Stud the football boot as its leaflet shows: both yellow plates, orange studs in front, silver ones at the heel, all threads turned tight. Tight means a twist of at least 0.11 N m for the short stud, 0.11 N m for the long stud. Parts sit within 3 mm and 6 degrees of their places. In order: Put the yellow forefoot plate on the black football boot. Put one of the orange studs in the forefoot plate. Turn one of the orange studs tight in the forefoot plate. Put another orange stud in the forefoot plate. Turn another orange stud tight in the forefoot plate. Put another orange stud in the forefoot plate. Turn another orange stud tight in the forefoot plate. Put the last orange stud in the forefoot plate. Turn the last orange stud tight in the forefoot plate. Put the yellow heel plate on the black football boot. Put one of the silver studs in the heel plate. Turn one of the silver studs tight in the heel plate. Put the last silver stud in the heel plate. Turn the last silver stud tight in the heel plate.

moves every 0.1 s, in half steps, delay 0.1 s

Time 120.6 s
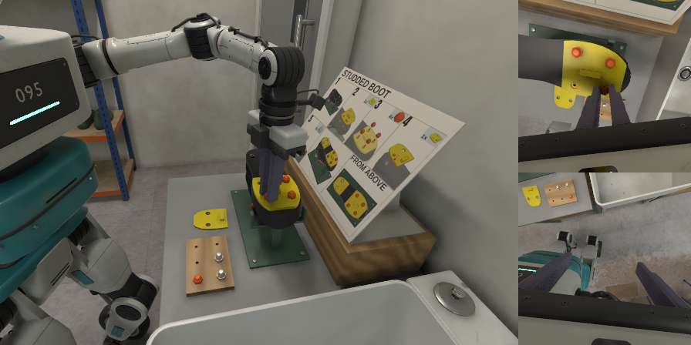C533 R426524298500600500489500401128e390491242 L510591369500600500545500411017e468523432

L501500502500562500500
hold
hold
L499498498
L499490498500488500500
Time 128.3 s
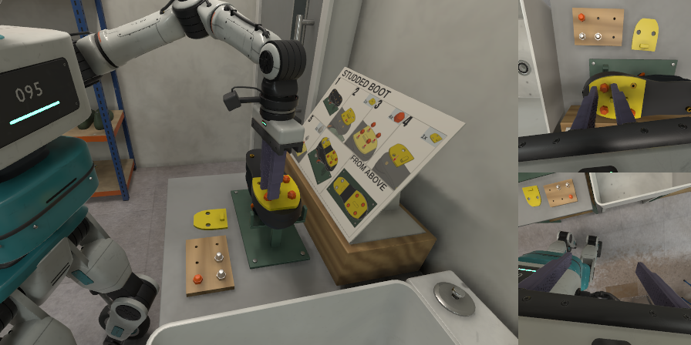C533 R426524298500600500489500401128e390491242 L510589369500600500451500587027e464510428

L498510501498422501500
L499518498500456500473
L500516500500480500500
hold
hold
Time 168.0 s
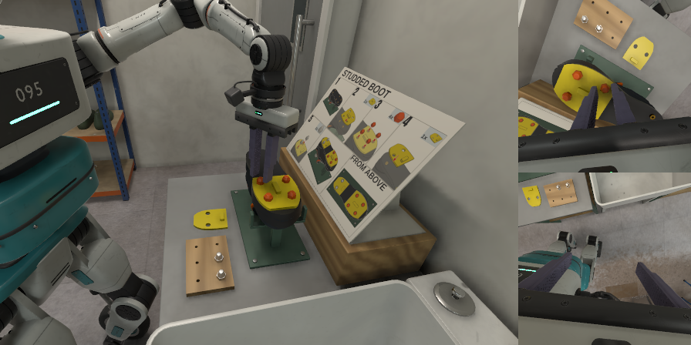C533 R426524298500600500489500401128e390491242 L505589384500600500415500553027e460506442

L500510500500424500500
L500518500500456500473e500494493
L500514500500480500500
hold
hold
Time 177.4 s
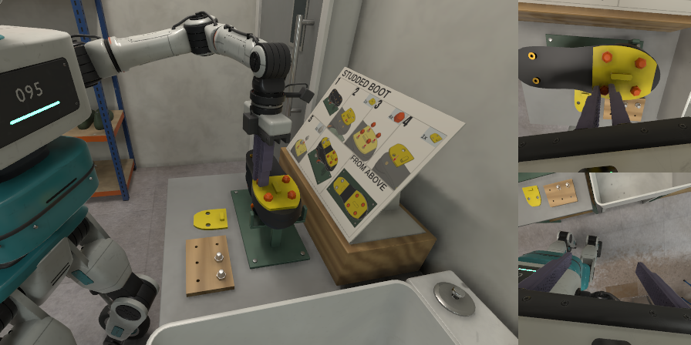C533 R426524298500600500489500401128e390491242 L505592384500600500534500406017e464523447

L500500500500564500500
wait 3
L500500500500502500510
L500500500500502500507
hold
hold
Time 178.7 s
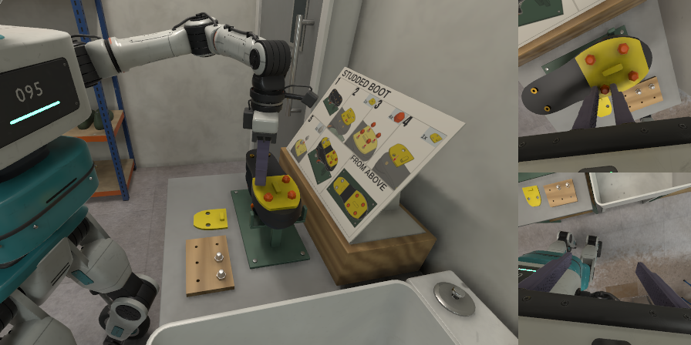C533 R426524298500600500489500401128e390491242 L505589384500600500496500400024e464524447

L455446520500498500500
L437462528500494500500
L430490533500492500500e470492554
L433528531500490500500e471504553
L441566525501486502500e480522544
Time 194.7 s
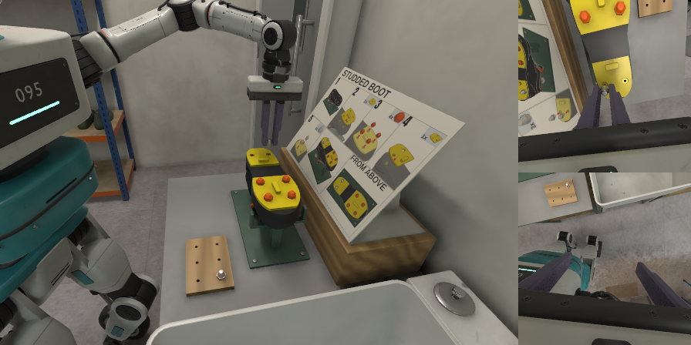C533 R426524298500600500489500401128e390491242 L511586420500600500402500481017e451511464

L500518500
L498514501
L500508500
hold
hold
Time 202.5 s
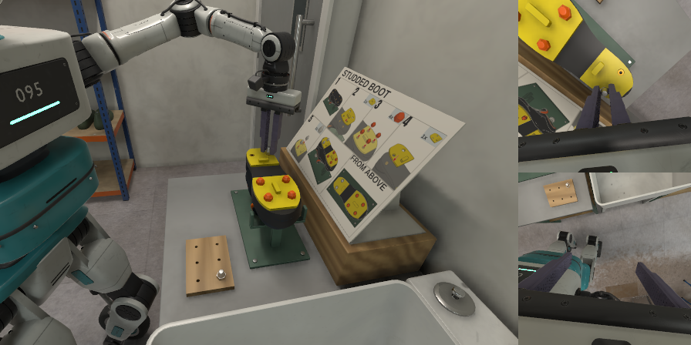C533 R426524298500600500489500401128e390491242 L511591420500600500416500553017e451515465

L503500500500612500500e501512504
L503500500499612498500
L503502500499614498500e501510504
L502502499499614498500
L502502499499612498500e501506502
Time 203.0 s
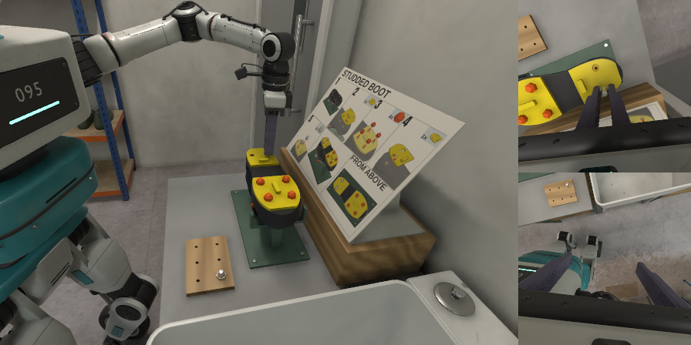C533 R426524298500600500489500401128e390491242 L511591420499600500508500600017e452518466

L503502498499612498500
L503502498499612498500
L503502498499614498500e501508502
L503502498499614498500
L502502496499612498500
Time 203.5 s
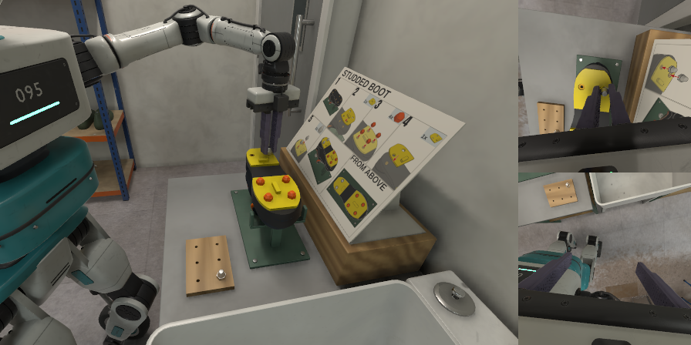C533 R426524298500600500489500401128e390491242 L511591421499600500592501539017e452521467

L500502497499612498500e501506502
L500502497499614498500
L500502497499614498500
L500502497500612500500e501506502
L500502497500612500500
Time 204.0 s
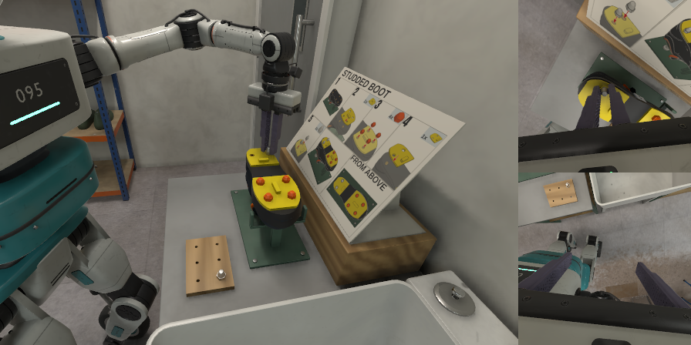C533 R426524298500600500489500401128e390491242 L511591421500600500578500437017e452523468

L500502497500614500500
L499502498498614501500e498508504
L499502498498604501510
L499502498500564500500
L499502498500522500500
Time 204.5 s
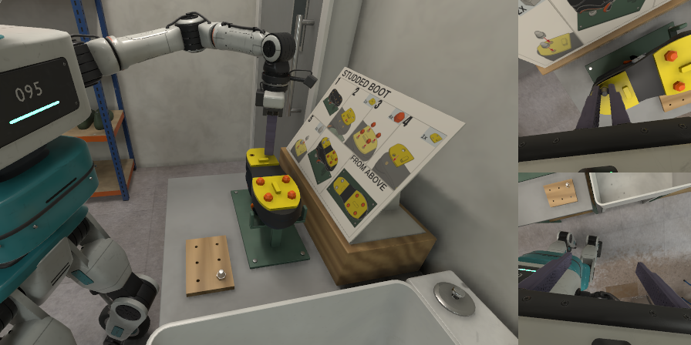C533 R426524298500600500489500401128e390491242 L511591420500600500488500401017e453525468

hold
L500500500
hold
L500498500500498500500
L500488500500486500500
L500480500500470500500e496488501
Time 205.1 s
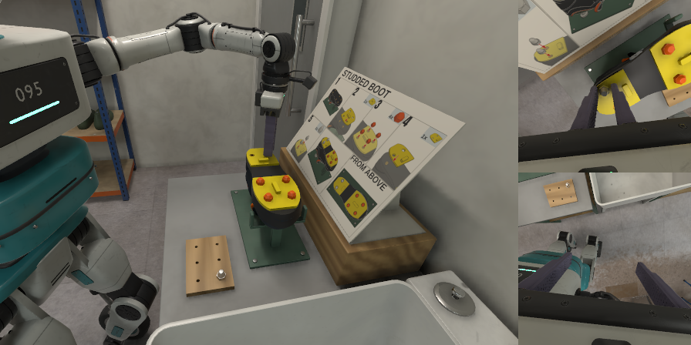C533 R426524298500600500489500401128e390491242 L511591420500600500484500401027e453525468

L500486500500438500500e496484498
L500496500500406500500e497490500
L500500500500394500500
L501500502500392500500e499492498
L500500500500392500500
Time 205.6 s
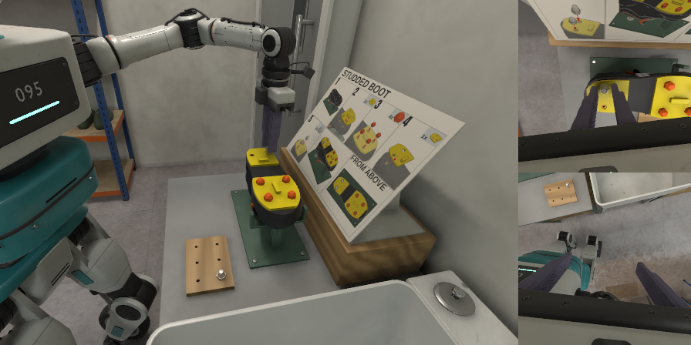C533 R426524298500600500489500401128e390491242 L511588420500600500549500413027e453523467

L502498499500392500500
L500500500500392500500e499490498
L500502500500392500500
L499500498500394500500
L500500500498394501500e499488496
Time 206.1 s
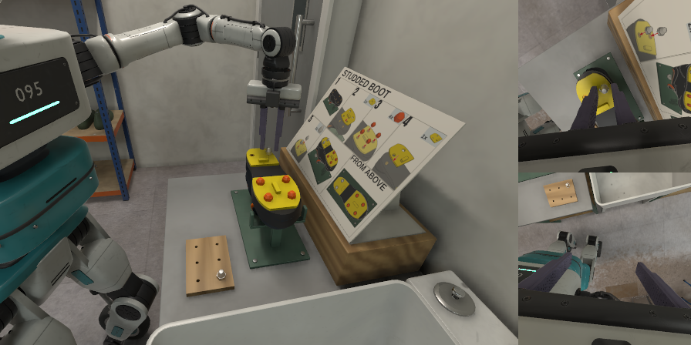C533 R426524298500600500489500401128e390491242 L511588420500600500600500499027e452521467

L500500500498392501500
L500500500500392500500
L498500501501392502500
L500500500501392502500e499488496
L500500500500392500500
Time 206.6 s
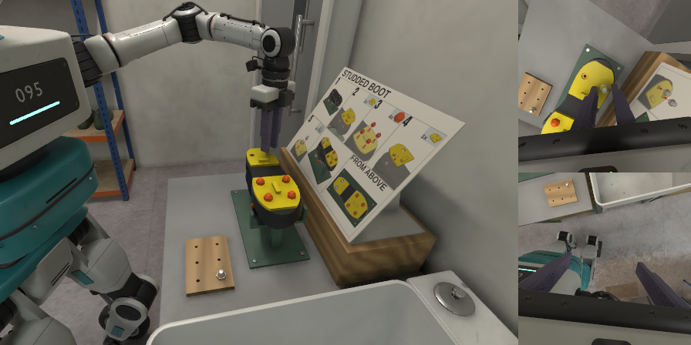C533 R426524298500600500489500401128e390491242 L511589420500600500552500585027e452519467

L500498500500392500500e498488497
L500500500498392501500
L500500500500392500500e498488497
L500500500500392500500
L500500500500394500500e497486495
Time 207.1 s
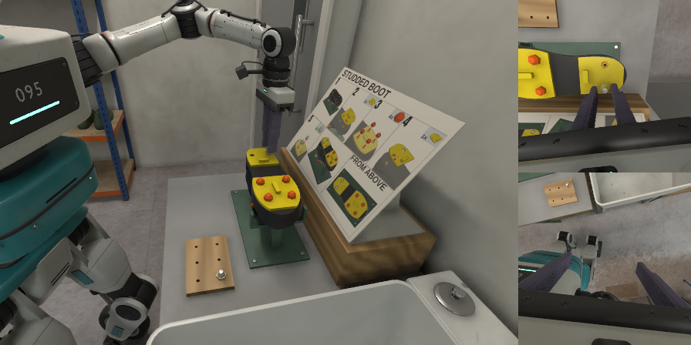C533 R426524298500600500489500401128e390491242 L511589420500600500452500588027e451515466

L500500500500394500500
L500500500500392500500
L500500500500392500500e498486494
L500500500500398500500
L500510500500424500500
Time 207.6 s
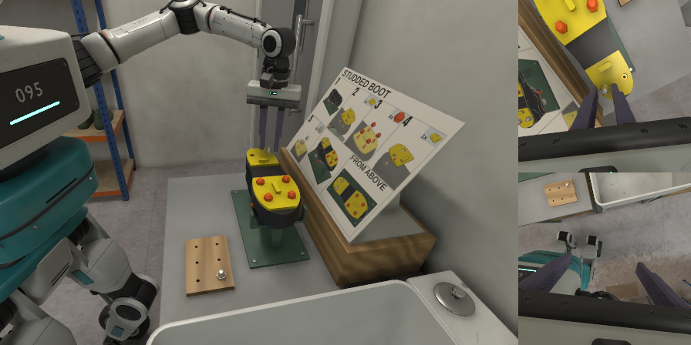C533 R426524298500600500489500401128e390491242 L511589420500600500400500504027e451512464

L500520500500456500473
L500514500500480500500
L500504500
hold
hold
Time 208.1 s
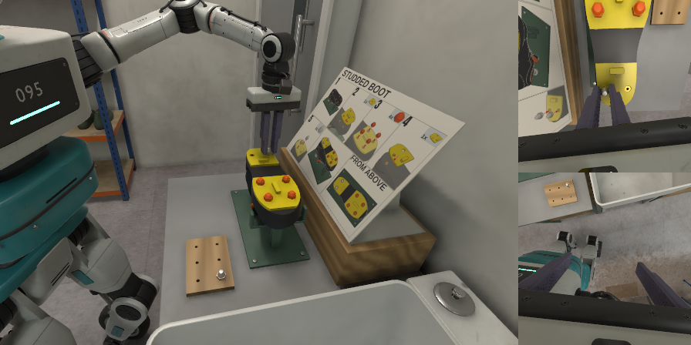C533 R426524298500600500489500401128e390491242 L511591420500600500407500464017e451512464

hold
L500500500500550500500e500502503
L500500500499598498500
L500500500499612498500e500512507
L500500500500612500500
L500500500500612500500
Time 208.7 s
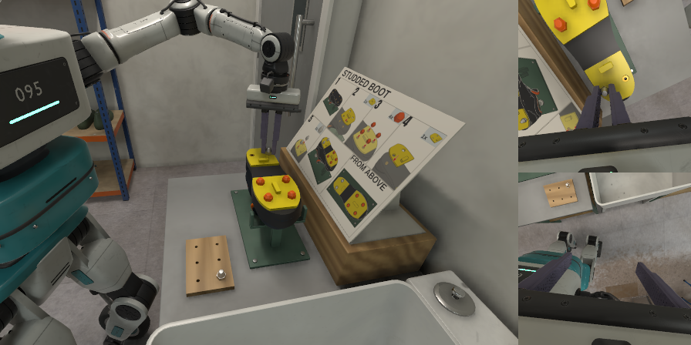C533 R426524298500600500489500401128e390491242 L511591420500600500403500523017e451514465

L500500500500614500500e502510503
L502500499500614500500
L502500499500612500500
L502500499500614500500e501508502
L502500499500614500500
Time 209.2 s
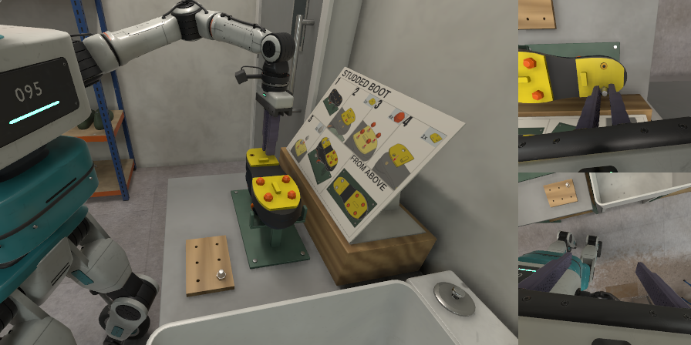C533 R426524298500600500489500401128e390491242 L511591420500600500475500597017e452518466

L502502499499612498500
L502502499499612498500e501510504
L502502499500614500500
L502502499500614500500e501508502
L502502499499614498500
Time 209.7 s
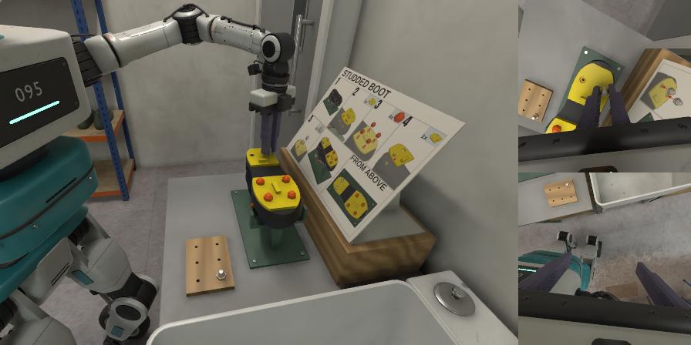C533 R426524298500600500489500401128e390491242 L511591420500600500574500567017e452520467

L502502499499614498500e500506503
L500502497500614500500
L500502497500614500500
L500502497498612501500e500508503
L500502497497612500500
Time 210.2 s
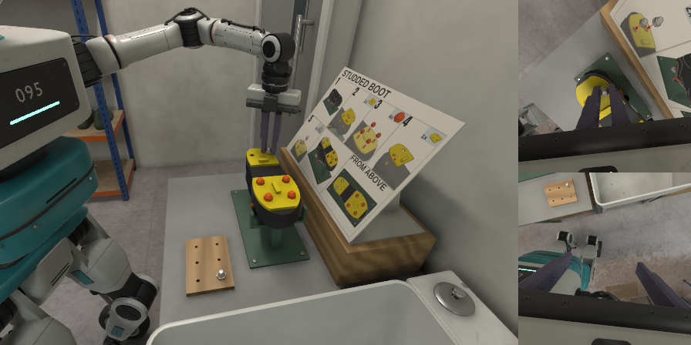C533 R426524298500600500489500401128e390491242 L511591420500600500594500465017e453523467

L500502497499614498500
L499502498500614500500e500506503
L499502498500614500500
L499502498500606500510
L499502498498564501500e500502500
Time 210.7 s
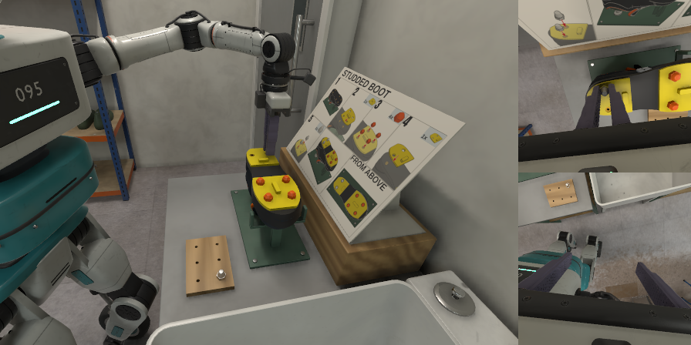C533 R426524298500600500489500401128e390491242 L511591420500600500512500401017e453525468

L500502500498522501500
L500500500
L500496500500498500500
L500488500500486500500
L500482500500468500500
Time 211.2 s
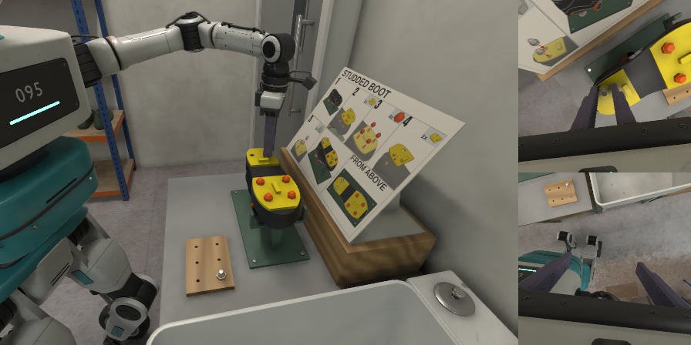C533 R426524298500600500489500401128e390491242 L511591420500600500483500401027e453525468

L500486500500436500500
L500494500500406500500e499490498
L500500500500394500500
L500500500500394500500
L501500502500394500500e499490498
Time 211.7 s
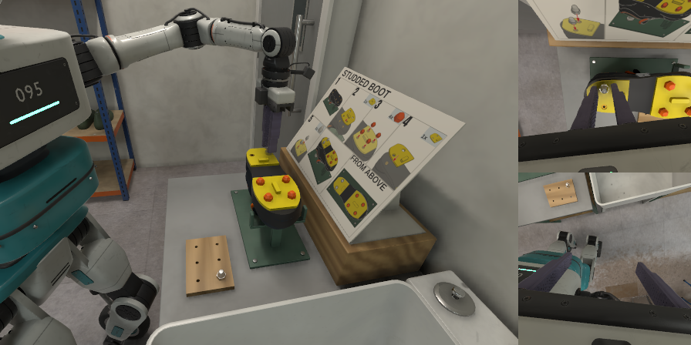C533 R426524298500600500489500401128e390491242 L511589420500600499549500413027e452523468

L500500500501392502500
L500500500501392502500
L500502500500392500500e499488496
L500500500500392500500
L500498500500392500500
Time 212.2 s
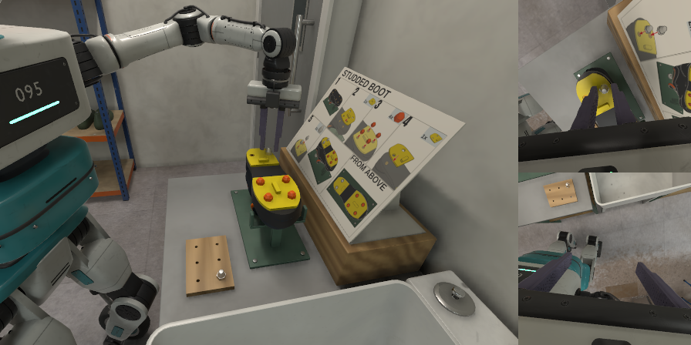C533 R426524298500600500489500401128e390491242 L511589420500600500600500497027e452520467

L500500500500392500500e499492498
L500500500500392500500
L498500501500392500500e499492498
L500500500498392501500
L500500500498392501500e499488496
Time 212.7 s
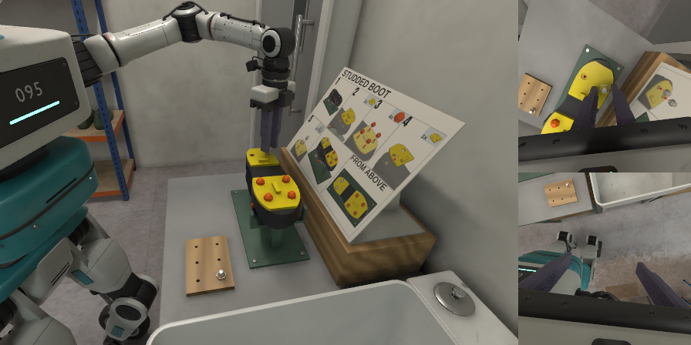C533 R426524298500600500489500401128e390491242 L511589420500600500553500585027e452518467

L500500500500392500500
L500500500500394500500
L500500500500394500500e499490496
L500500500500392500500
L499500498498392501500e498484494
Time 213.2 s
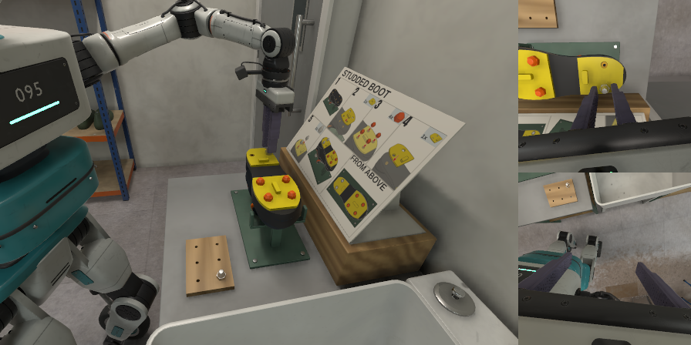C533 R426524298500600500489500401128e390491242 L511589420500600500454500589027e451516466

L500500500498392501500
L500500500500392500500
L500500500500392500500
L500502500500398500500
L500510500500426500500
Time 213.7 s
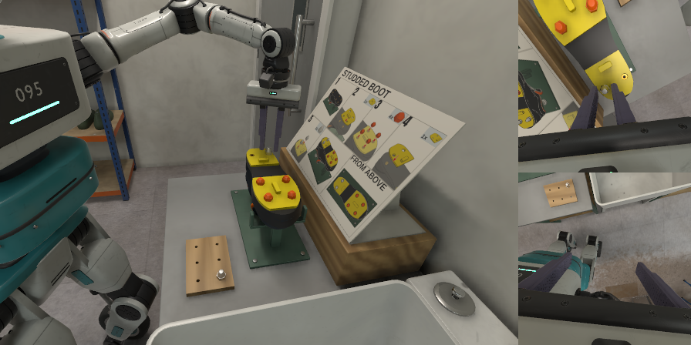C533 R426524298500600500489500401128e390491242 L511589420500600500400500504027e451513465

L500518500500456500473
L500514500500480500500
hold
hold
hold
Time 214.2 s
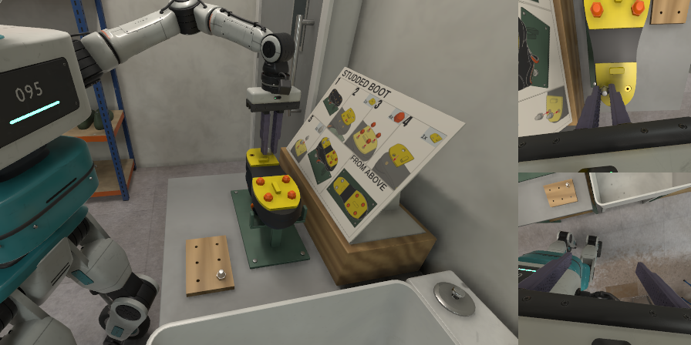C533 R426524298500600500489500401128e390491242 L511591420500600500406500465017e451513464

hold
L500500500500548500500
L500500500500596500500
L500500500500612500500
L500500500500614500500e502512503
L500500500500614500500
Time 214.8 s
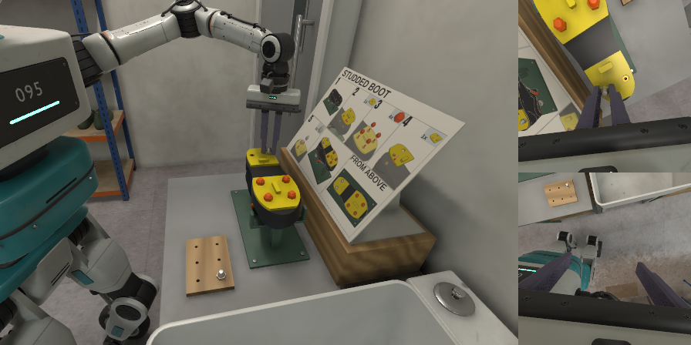C533 R426524298500600500489500401128e390491242 L511591420500600500403500523017e451516466

L500500500500612500500
L500500500500612500500e501506502
L500500500500614500500
L502500499500614500500
L502500499500612500500e501508502
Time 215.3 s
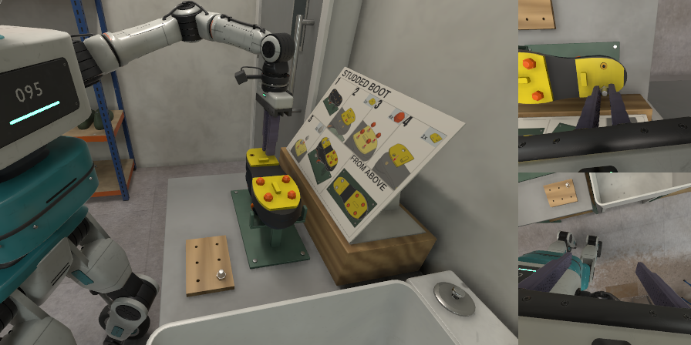C533 R426524298500600500489500401128e390491242 L511592420500600500476500597017e452519467

L502500499500612500500
L502502499499614498500
L502502499499614498500e501506502
L502502499500614500500
L502502499500614500500
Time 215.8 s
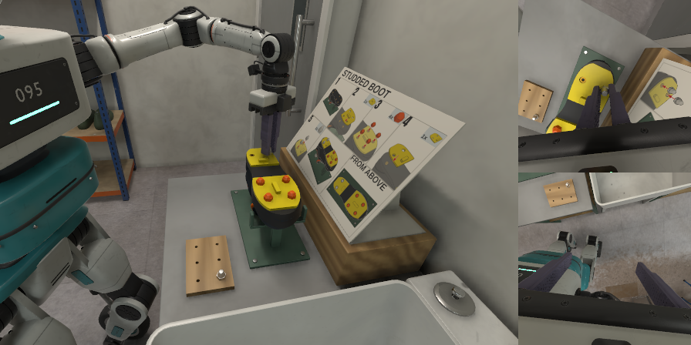C533 R426524298500600500489500401128e390491242 L511592420500600500575500566017e452521467

L502502499500612500500e500508503
L502502499499612498500
L502502499499614498500
L502502499500614500500e500508503
L500502500500614500500
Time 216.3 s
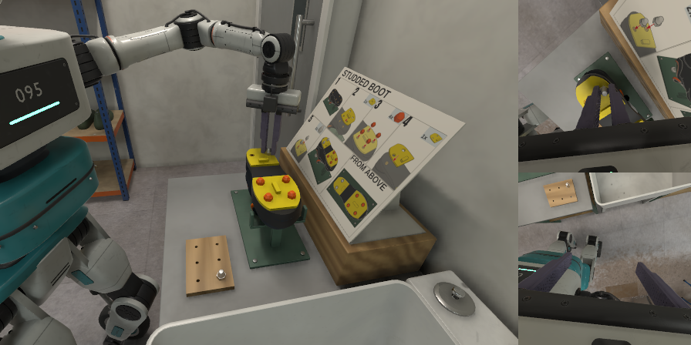C533 R426524298500600500489500401128e390491242 L511592420500600500593500464017e453524468

L500502500500614500500e498506504
L500502500500612500500
L500502500500612500500e502502499
L500502500500606500510
L500502500498566501500
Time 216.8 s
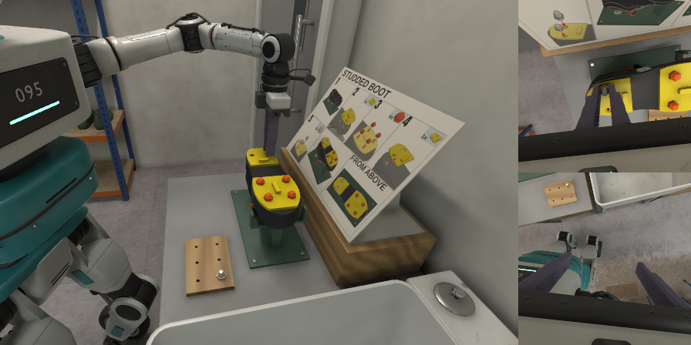C533 R426524298500600500489500401128e390491242 L511592420500600500512500401017e453525468

hold
L500502500500502500500
hold
hold
L500496500500498500500
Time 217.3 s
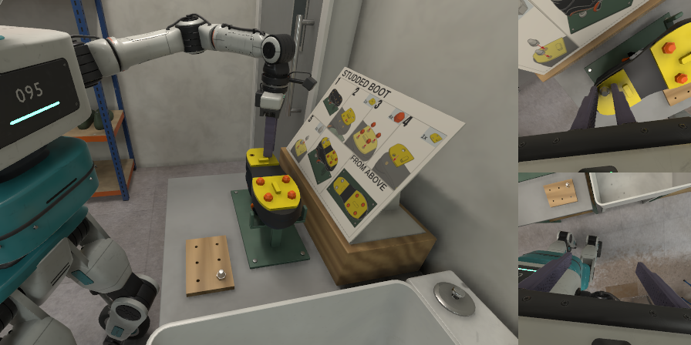C533 R426524298500600500489500401128e390491242 L511592420500600500482500402027e453526468

L500488500500486500500
L500480500500468500500
L500486500500438500500e497488500
L500496500500408500500e497488500
L500500500500394500500
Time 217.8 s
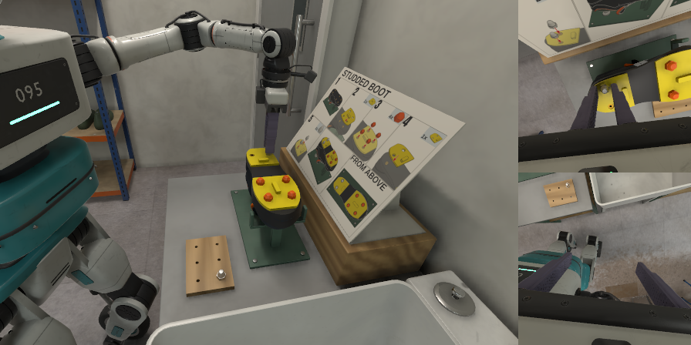C533 R426524298500600500489500401128e390491242 L511589420500600500519500402027e453525468

L500500500500392500500
L500500500500392500500e499492498
L500500500500392500500
L499498498500392500500
L500500500500392500500e500490497
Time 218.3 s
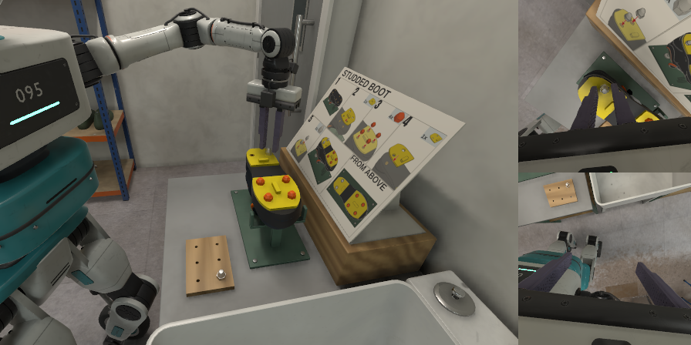C533 R426524298500600500489500401128e390491242 L511589420500600500594500467027e452523468

L500500500501392502500
L500500500501394502500
L500500500500394500500e499488496
L500500500500392500500
L500500500500392500500
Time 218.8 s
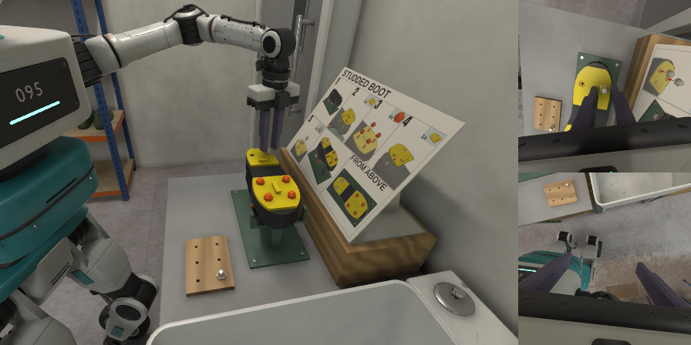C533 R426524298500600500489500401128e390491242 L511589420500600500577500564027e452520467

L500500500500392500500e499492498
L500500500500392500500
L500500500498392501500e498488497
L500500500500392500500
L500498500500392500500
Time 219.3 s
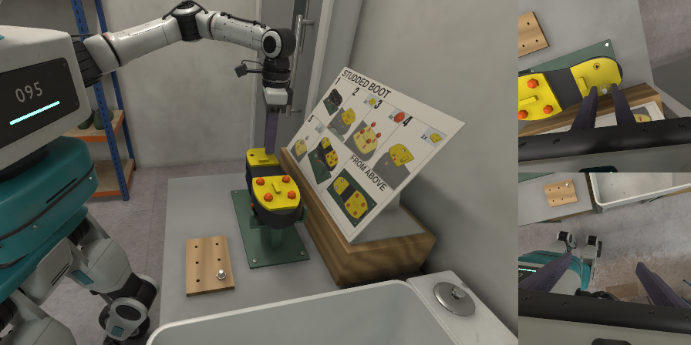C533 R426524298500600500489500401128e390491242 L511589420500600500483500599027e452518466

L500500500500392500500e497492500
L500500500500392500500
L500500500500394500500e498488497
L500502500500392500500
L500500500500392500500e497486495
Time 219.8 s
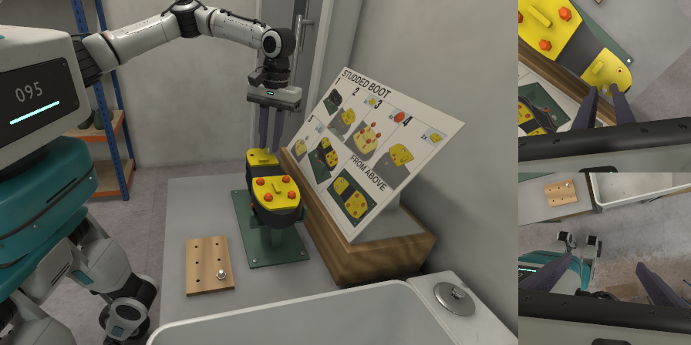C533 R426524298500600500489500401128e390491242 L511589420500600500407500536027e451515465

L500502500500398500500
L500510500500426500500
L500518500500456500473
L500514500500480500500
hold
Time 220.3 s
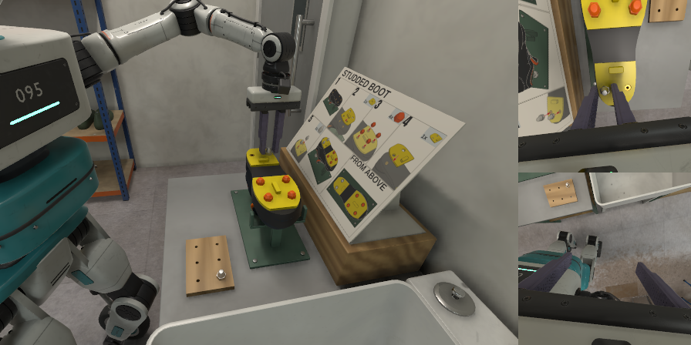C533 R426524298500600500489500401128e390491242 L511592420499600500406500466027e451514465

hold
hold
hold
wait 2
L500500500500548500500e498500501
L500500500500598500500
